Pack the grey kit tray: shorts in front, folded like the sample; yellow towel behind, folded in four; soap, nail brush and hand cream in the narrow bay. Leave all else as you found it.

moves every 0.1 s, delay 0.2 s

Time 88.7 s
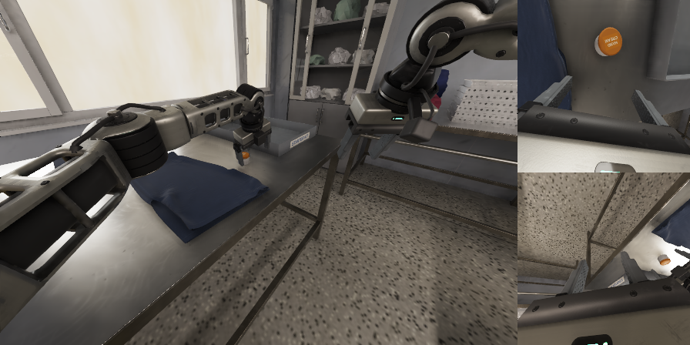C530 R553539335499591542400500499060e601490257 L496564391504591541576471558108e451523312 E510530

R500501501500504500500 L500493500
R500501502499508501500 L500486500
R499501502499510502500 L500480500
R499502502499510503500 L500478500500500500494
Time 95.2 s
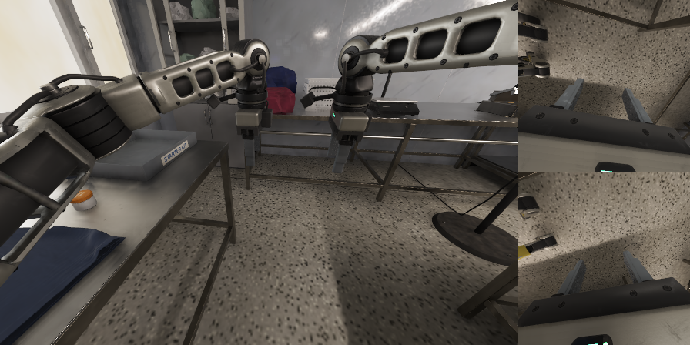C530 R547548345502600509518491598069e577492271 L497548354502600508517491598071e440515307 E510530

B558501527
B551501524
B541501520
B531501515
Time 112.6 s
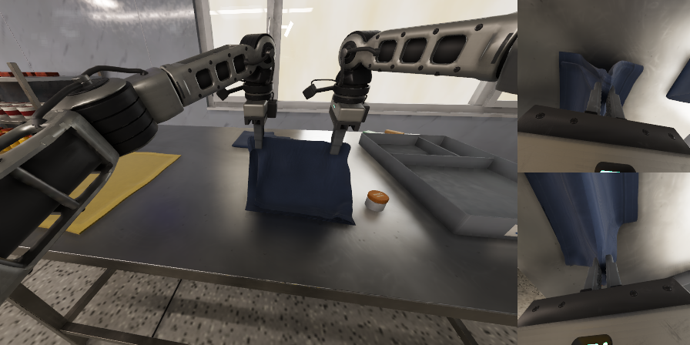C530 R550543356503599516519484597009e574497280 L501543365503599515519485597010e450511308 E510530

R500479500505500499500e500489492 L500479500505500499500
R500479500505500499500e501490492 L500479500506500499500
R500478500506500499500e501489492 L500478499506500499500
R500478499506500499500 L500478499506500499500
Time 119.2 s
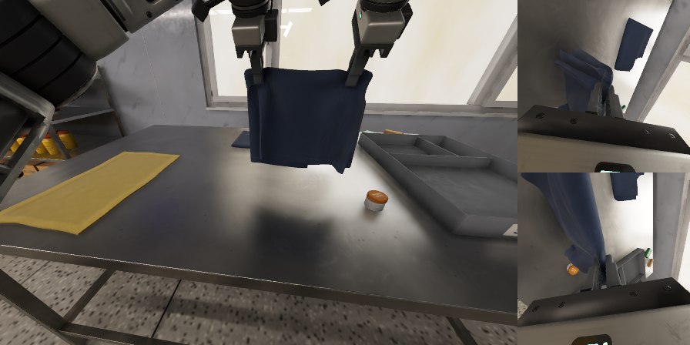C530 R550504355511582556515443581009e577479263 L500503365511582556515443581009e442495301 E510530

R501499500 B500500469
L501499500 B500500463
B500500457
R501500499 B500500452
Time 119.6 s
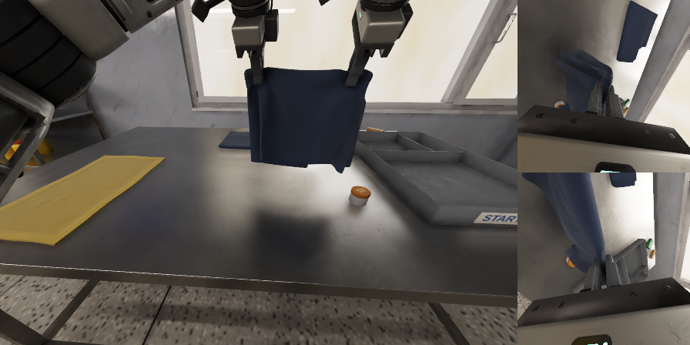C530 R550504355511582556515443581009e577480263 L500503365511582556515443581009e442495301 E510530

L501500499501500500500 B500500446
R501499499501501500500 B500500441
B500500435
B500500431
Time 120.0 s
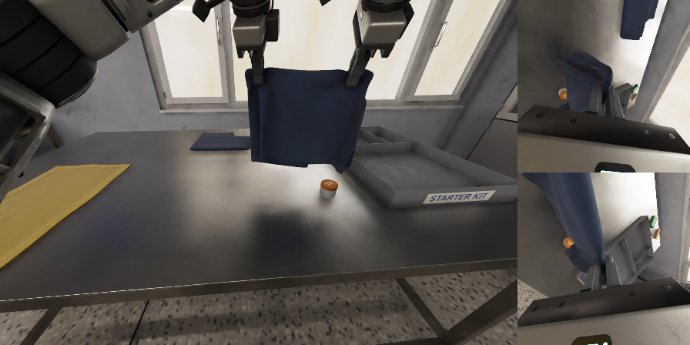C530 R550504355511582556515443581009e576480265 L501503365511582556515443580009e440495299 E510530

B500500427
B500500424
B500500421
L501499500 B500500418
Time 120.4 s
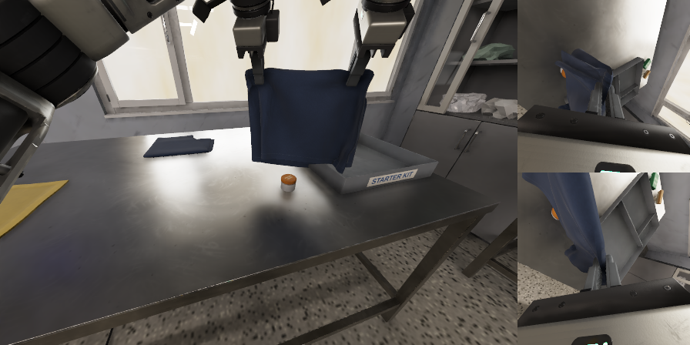C530 R550504355511582557516442580009e577479263 L501503365511582556515443580008e442495301 E510530

B500500416
B500500415
B500500414
B500500413
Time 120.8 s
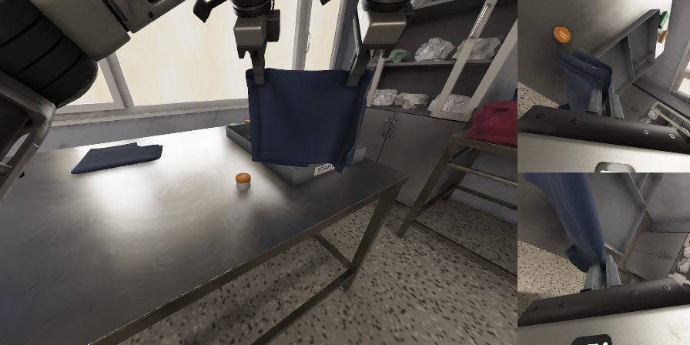C530 R550504355511582557516442580009e577479263 L501503365511582556515443580008e442495301 E510530

B500500413
B500500414
B500500415
B500500417
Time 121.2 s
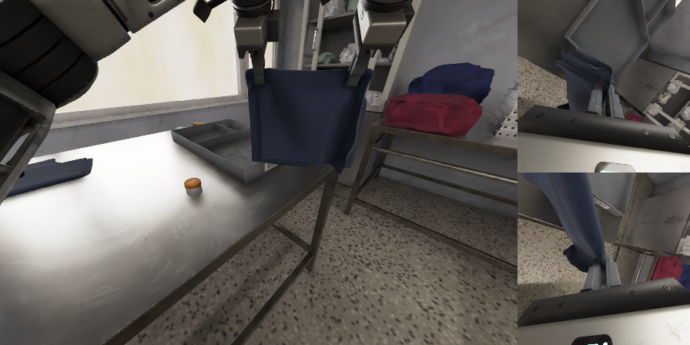C530 R550504355511582557516442580009e577479263 L501503365511582556515443580008e442495301 E510530

B500500420
B500500423
B500500425
B500500429
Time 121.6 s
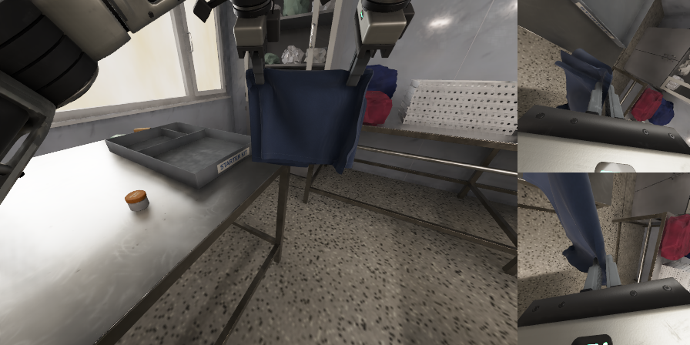C530 R550504355511582557516442580009e576479265 L501503365511582556515443580008e440495299 E510530

B500500434
B500500439
B500500443
L499500499 B500500448
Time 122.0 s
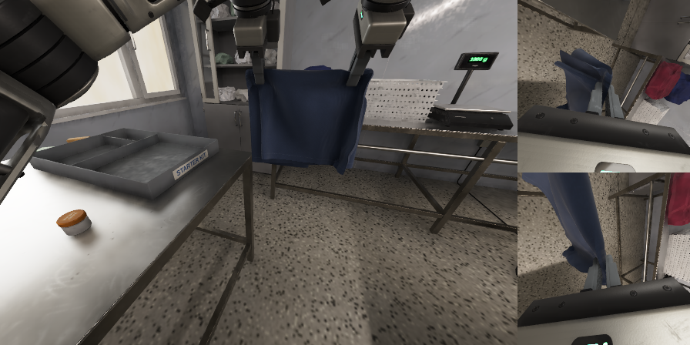C530 R550504355511582557516442580009e576479265 L501503365511582556515442580008e440495299 E510530

B500500454
L498499500 B500500461
R499500500 B500500467
B500500473
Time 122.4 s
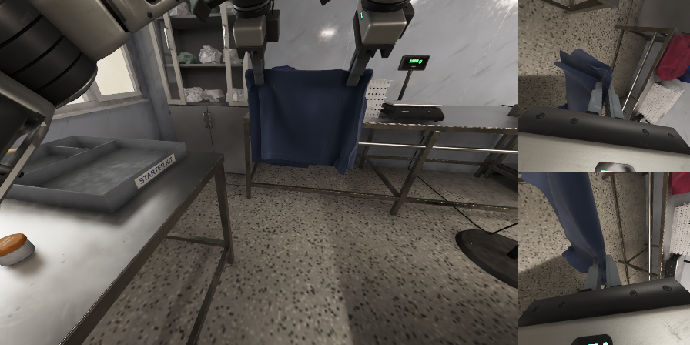C530 R550504355511582557516442580009e576479264 L501503365511582557515442580008e441495300 E510530

B500500480
B500500487
R499499500 L498500500 B500500494
B502500499
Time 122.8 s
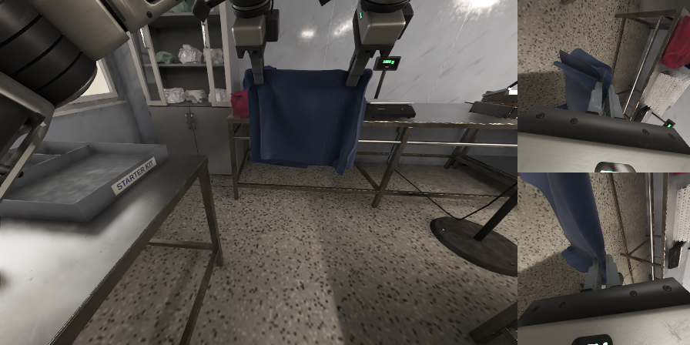C530 R550504355511582557516442580009e577479263 L501503365511582556515442580008e441495300 E510530

B508500502
B517500503
B525500504
B532500506
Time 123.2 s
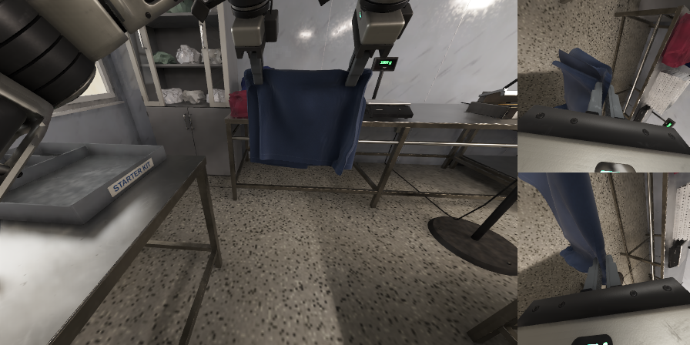C530 R550503355511581557516442580009e577479262 L500503365511582557515442580008e441495300 E510530

L500500500 B539500508
R500500501 B546501509
B552501510
B557501511
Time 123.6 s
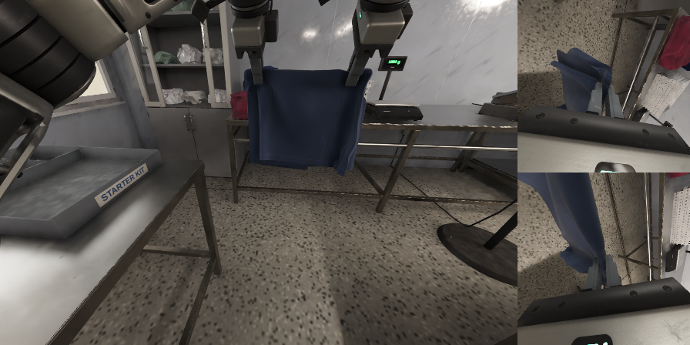C530 R550503355511581557516442580009e576479261 L500503365511582557515442580008e441495299 E510530

B562500512
B566500513
B569501514
B571501514
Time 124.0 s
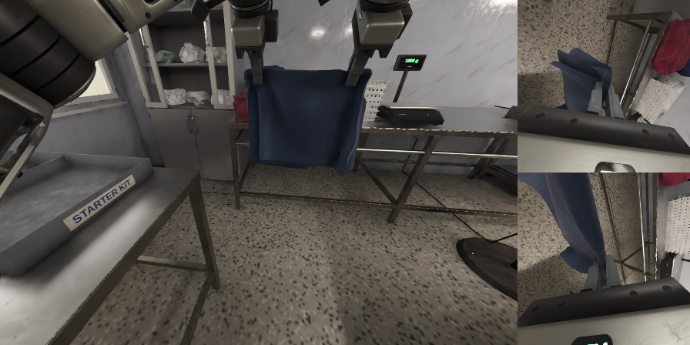C530 R550504355511582557516442580009e576479259 L500503365511582557515442580008e441495298 E510530

B572501514
B573501514
B573501514
B572501514
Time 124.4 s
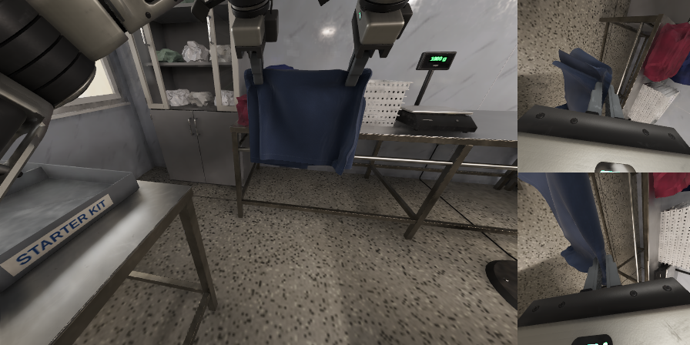C530 R550504355511582557516442580009e576479263 L500503365511582557515442580008e441495301 E510530

B570501514
B567501513
B563501513
B558501512
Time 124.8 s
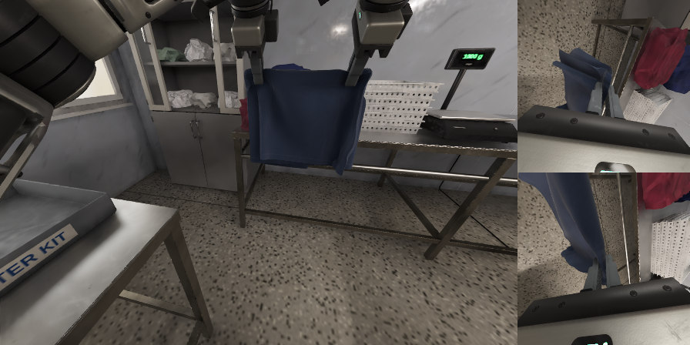C530 R550504355511582557516442580009e576479259 L500503365511582556515442580008e441495297 E510530

B553500510
B548500509
B541500508
B534500507
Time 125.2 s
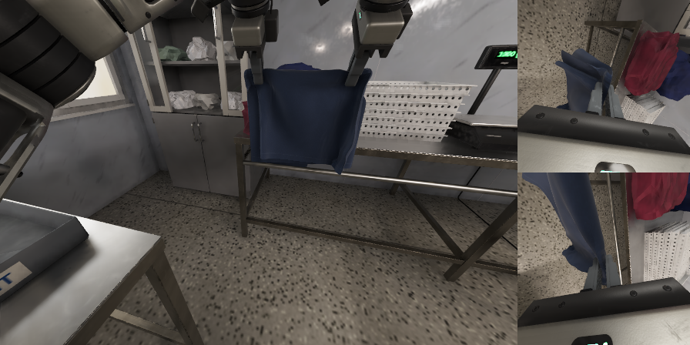C530 R550504355511582557516442580009e576479260 L500503365511582556515442580008e441495298 E510530

B527500505
B519500504
B511500502
B504500502
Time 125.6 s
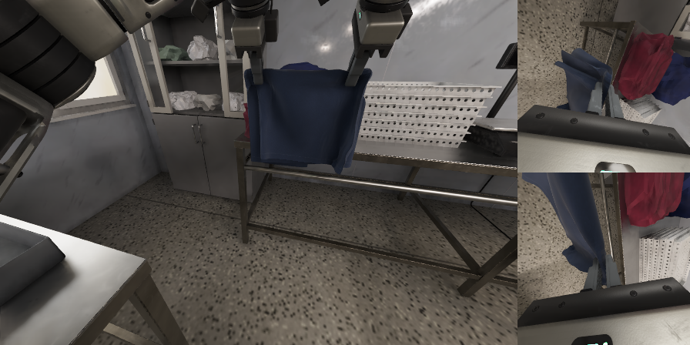C530 R550504355511582557516442580009e576479262 L500504365511582556515443580008e441495300 E510530

B501500505
B500500511
B500500519
B500500527
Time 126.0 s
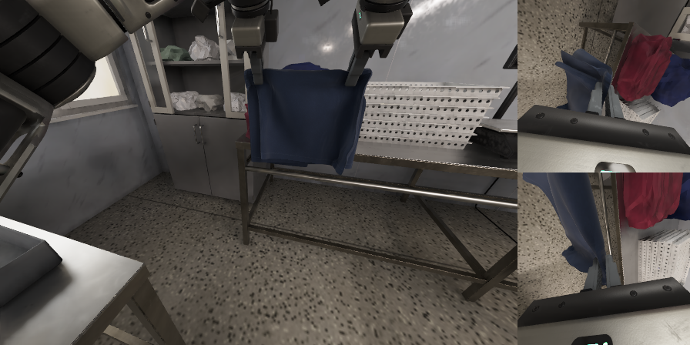C530 R550504355511582557516442580009e577479263 L500503365511582557515442580008e442495301 E510530

R499499500500499500500 L499499500 B500500534
B500500541
R499500500 B500500547
L499500499500499500500 B500500553
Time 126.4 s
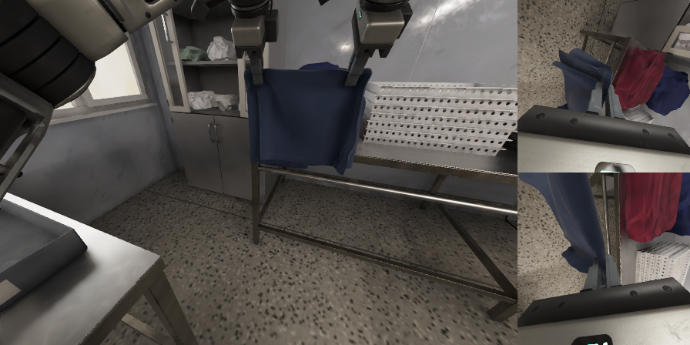C530 R549504355511582557515442580009e577479262 L500503365511582556515442580008e443495302 E510530

B500500559
L499499500 B501500565
L499499500 B501500569
B500500573
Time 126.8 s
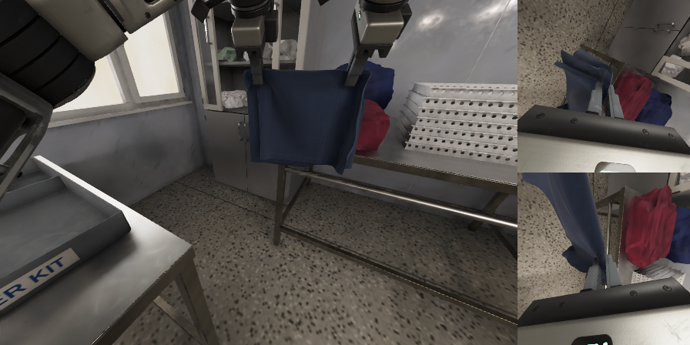C530 R549504355510582557515442580009e578479261 L500503365511582557515442580008e443495302 E510530

R499499500 B499500577
L499499499 B500500580
B500500583
B500500584
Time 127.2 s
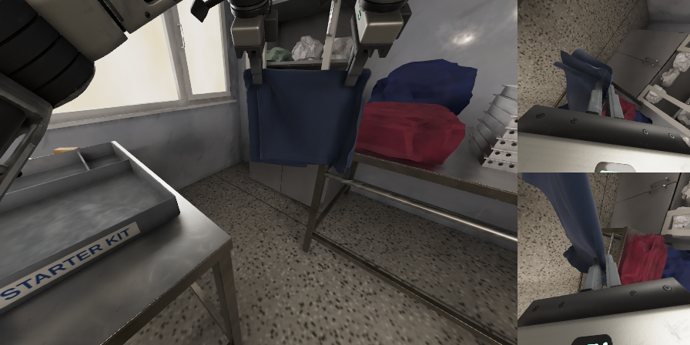C530 R549504355510582557515442580009e576480264 L500503365511582557515442580008e441495301 E510530

B500500586
B500500586
B500500586
B500500585
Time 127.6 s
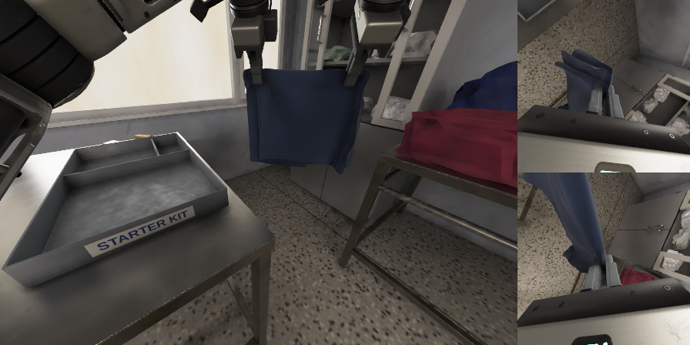C530 R549504355511582557515442580009e578480261 L500503365511582557515442580008e444495302 E510530

B500500584
B500500582
B500500579
B500500575
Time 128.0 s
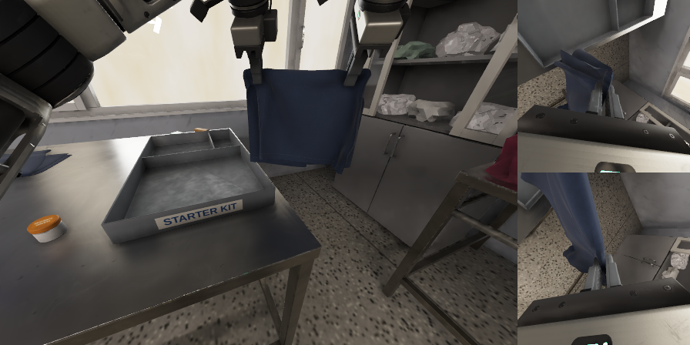C530 R549504355511582557515442580009e576480264 L500503365511582556515442580008e441495301 E510530

B500500571
B500500567
B500500562
R501500499 B500500556
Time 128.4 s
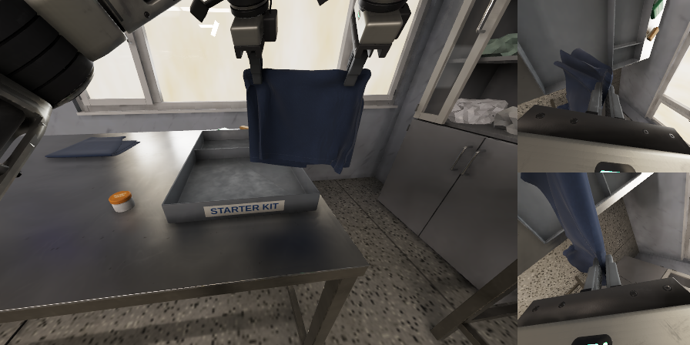C530 R549504355511582557515442580009e576480264 L500503365511582557515442580008e441495301 E510530

Re498498498 B500500550
L501500500 B500500544
B500500538
B500500531
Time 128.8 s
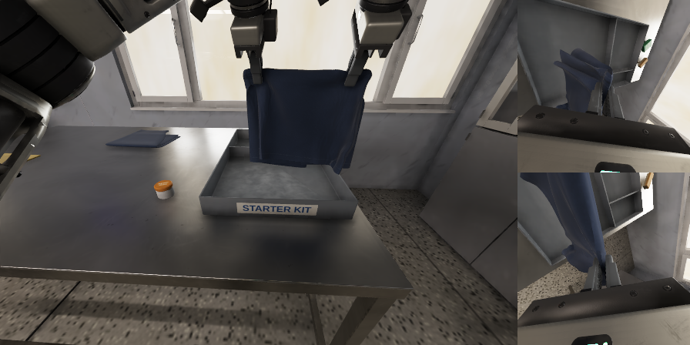C530 R549504355511582557515442580009e577479262 L500503365511582556515442580008e443495302 E510530

R501499500 B500500524
L501499500 B500500516
R502500499 B500500508
hold
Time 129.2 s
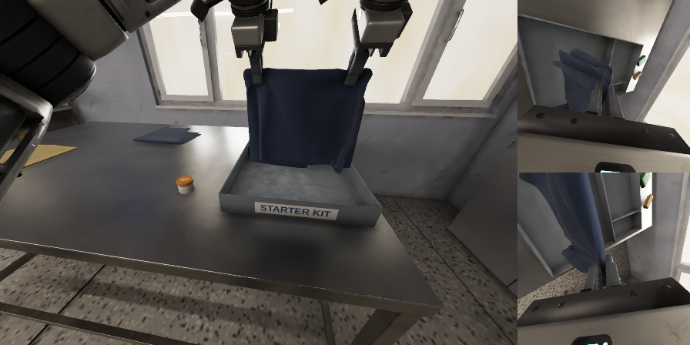C530 R549503355511582557515442580009e576479263 L500503365511582556515443580008e442495301 E510530

hold
L500500499500500500500
hold
hold
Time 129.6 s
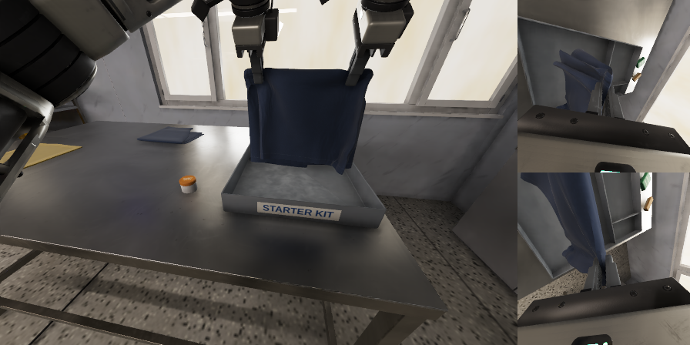C530 R550503355510582557515442580009e576479263 L500503365511582556515443580008e442495301 E510530

L500499500
hold
hold
hold
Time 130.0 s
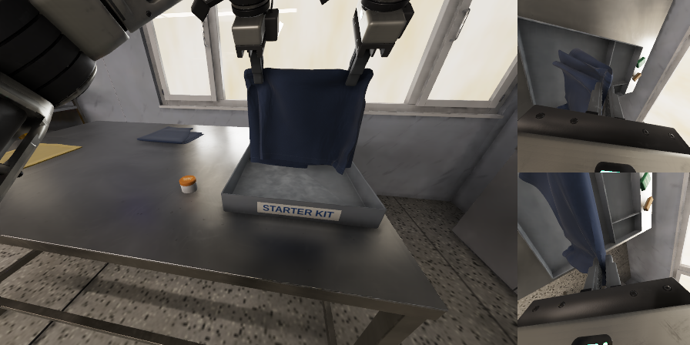C530 R550503355510582557515442580009e576479263 L500503365511582556515443580008e442495301 E510530

L500500500
hold
hold
hold
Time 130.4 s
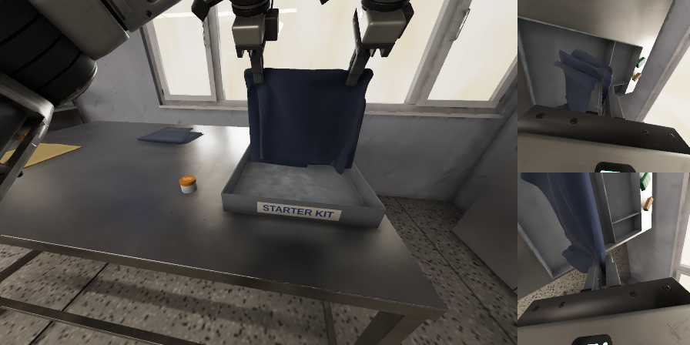C530 R550503355510582557515442580009e576479263 L500503365511582556515443580008e442495301 E510530

hold
hold
hold
hold
hold
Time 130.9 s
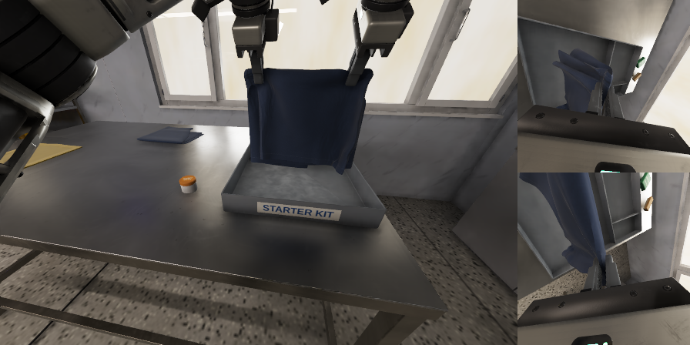C530 R550503355510582557515442580009e576479263 L500503365511582556515443580008e442495301 E510530

hold
hold
hold
hold
hold
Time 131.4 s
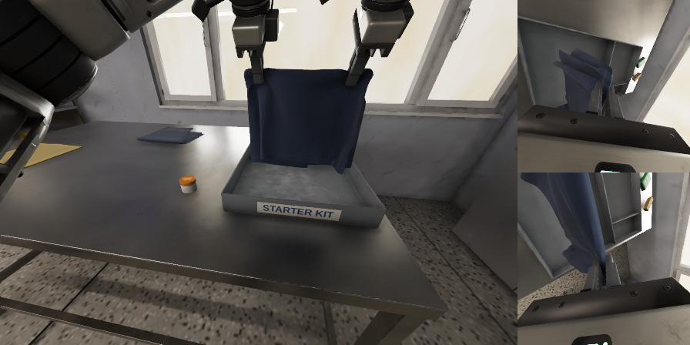C530 R550503355510582557515442580009e576479263 L500503365511582556515443580008e442495301 E510530

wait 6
R500500503501500500500 L500499503501500500500
R501499507502500499500 L500499506502500500500
R501500510503500499500 L501500509503499499500
R501500511504499499500 L501500510504499499500
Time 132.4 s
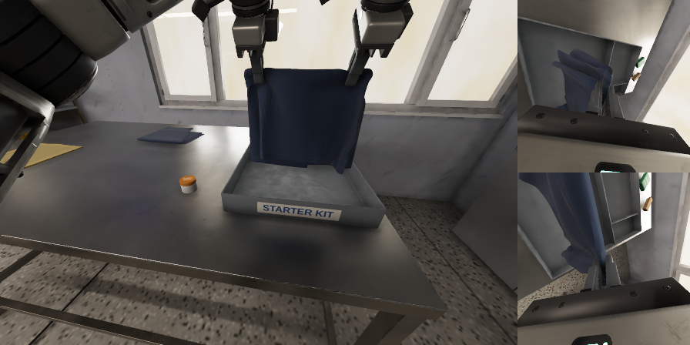C530 R550503356510581558515442580009e576479263 L500503365511581557515442580008e442495301 E510530

R501500511504499499500 L501500510504499499500
R501499512504500499500 L501500510504500499500
R501500512504500500500 L501500511504500499500
R501501513505500500500 L500500512505499499500
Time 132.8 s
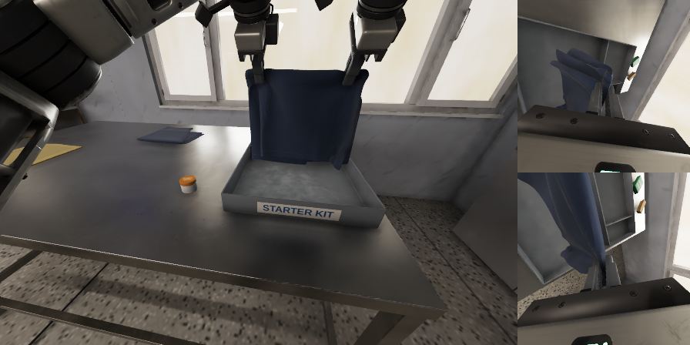C530 R550503361511578562514437577009e576480265 L501503370511578561514438577008e442496301 E510530

R502500514505499499500 L501501512505499500500
R502500514505499499500 L501501513505500499500
R502501514505500499500 L502501514505500499500
R502502514506500499500 L501502514505499499500
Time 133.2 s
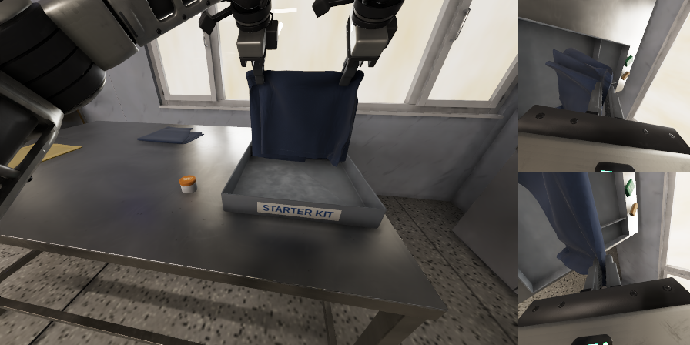C530 R551504367511574567513433573009e575482267 L501504375511574566513433573008e443497302 E510530

R501502515506499499500 L501502514506499499500
R502502515506499499500 L501502514506499499500
R502503515506500499500 L501502514506499499500
R502502515506500499500 L502503514506500499500
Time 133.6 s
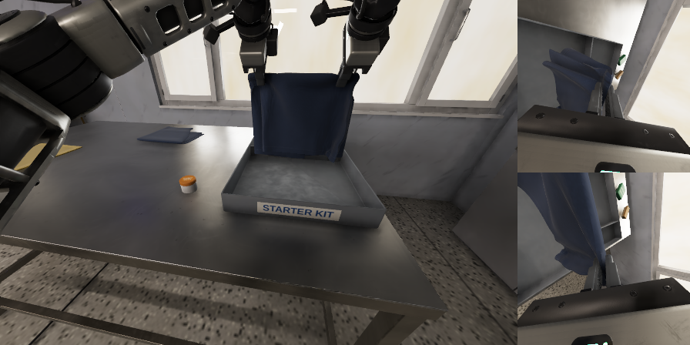C530 R552505373511568572511427567009e574483269 L502505381512569572511427568008e443499303 E510530

R502503516506499498500 L502503514506500499500
R502503516506499498500 L502503515506499499500
R502504515506500499500 L502504515506499499500
R502503515506500499500 L502504515506500499500
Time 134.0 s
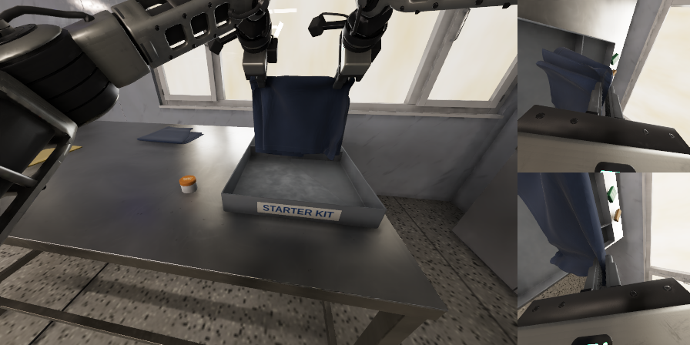C530 R552507380512561578509421560009e573486272 L503506388512561578510421561008e444501304 E510530

R502504515507500499500 L502504515507500499500
R503505516507500499500 L503505515507500499500
R503507515507500499500e501509508 L503507515507500499500
R502508515506500499500e501511508 L502508516507500498500
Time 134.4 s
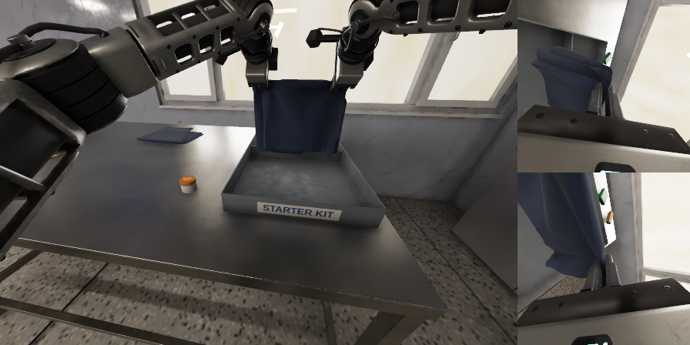C530 R553508387513553583508416553008e573489275 L504508394513554583509416553008e444504306 E510530

R502508515506500499500e502512508 L502508515507500498500
R502508514507500499500e503512509 L502508514506500499500
R503509513507500499500e502510506 L502509513506500499500
R502510512507500499500 L502511512506500499500
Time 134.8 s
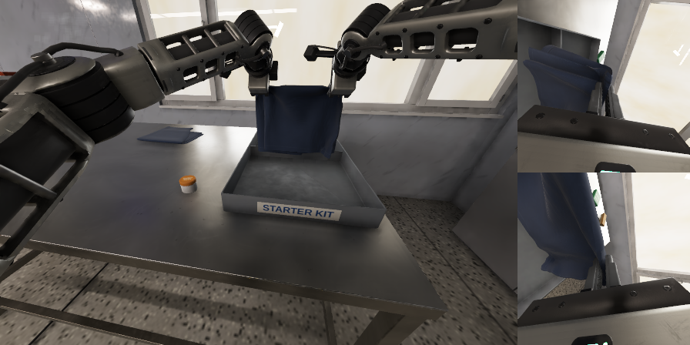C530 R554512393514547587507412546008e573493277 L505512400514547587507412546008e445507307 E510530

R501511511506500499500 L501511511506500499500
R501512509504500499500e503512507 L501511510505500499500
R502514508503500500500 L501513509504500500500
R502515507503500500500 L501515507503500500500
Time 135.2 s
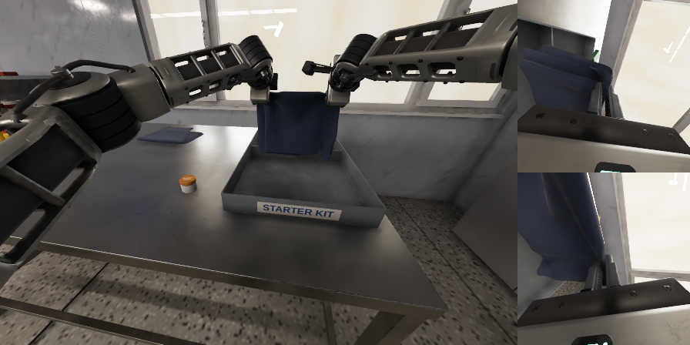C530 R555516398514539591506408538008e573496280 L505516405514540591506408539008e445511309 E510530

R500515503 L501516503
R500516498499500500500 L499515498499500500500
R500515493497500501500 L499515493498500500500
R499513490497500501500e511504499 L499514490497500500500
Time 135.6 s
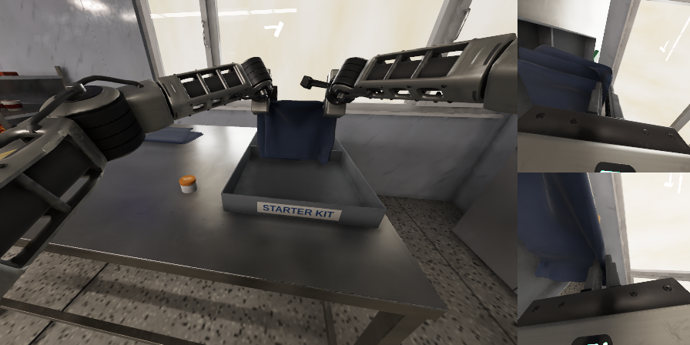C530 R555523400514536592505407536008e574501282 L506523407515537592506407536008e445515310 E510530

R499510489497500500500e511502498 L498511490496499501500
R498508489496500500500e508500497 L498508489496500501500
R498506489496501501500e505497496 L498506488496500501500
R498506488496500501500 L497505488496500500500
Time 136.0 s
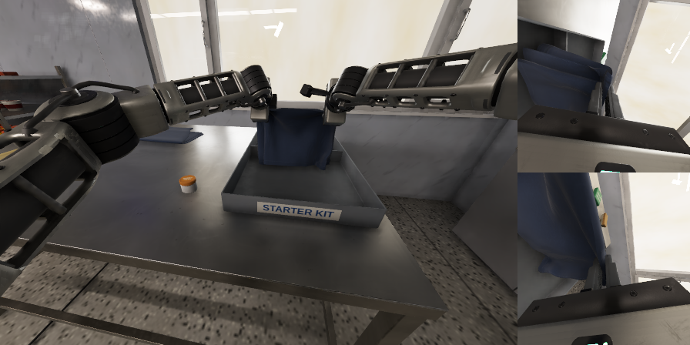C530 R555528396514541590506409541008e578502281 L505528404514542590506409541008e442516310 E510530

R499505488496500500500 L498505488496500500500
R499504487496500500500 L499504488496500501500
R498504488496500501500 L498503488496500501500
R498503488496500501500 L498503488496500501500e495494498
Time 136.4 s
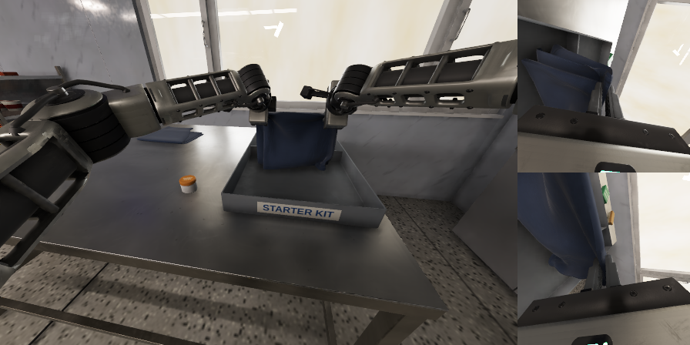C530 R554531391514547587507412546008e581500280 L504531398514547587507412547008e438516310 E510530

R498502488496500501500 L498503488497500500500
R498501488497500500500 L498502488497500500500
R498501489497500500500 L497501489497500501500
R499501490 L498500490498500501500
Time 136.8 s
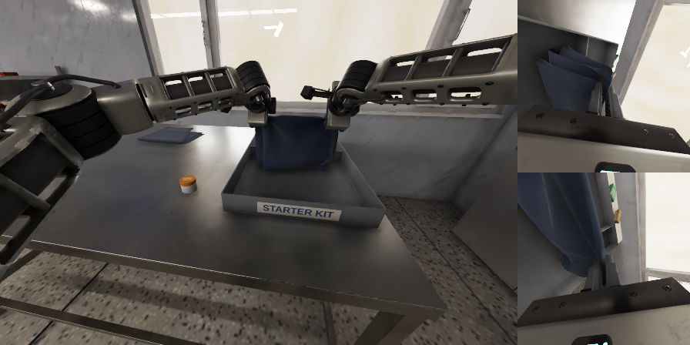C530 R553532385513552584508415551008e583498277 L503532393513552584508415552008e435514309 E510530

R499500494498500501500 L499500494
R500500498499500500500 L500500498499500500500
R500500500
hold
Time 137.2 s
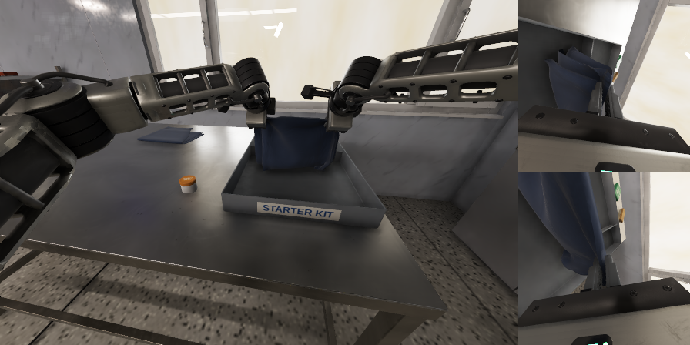C530 R553532382513554583508416554008e584497276 L503533390513554583509416554008e434514308 E510530

hold
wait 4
R500500497498501500500 L500501497499500500500
R499501495497501501500 L499502494497499500500
R498502493496500501500 L498502492496499501500
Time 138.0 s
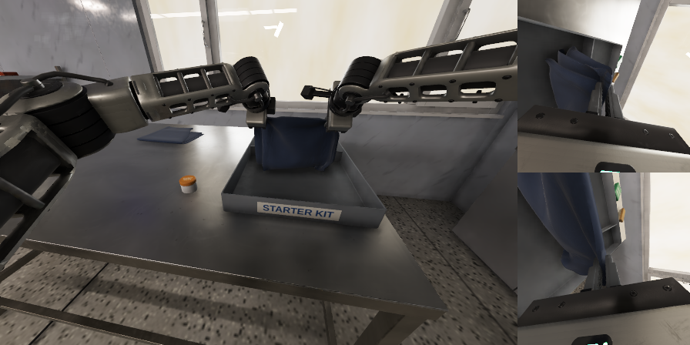C530 R553533382513554583508416554008e584497276 L503533390513555583509416554008e434514308 E510530

R499503491496500501500 L499502491496500501500
R499504490495500501500 L499503491495500501500
R498504489494500501500 L498504490494500501500
R498504489494500501500 L498504489494500501500
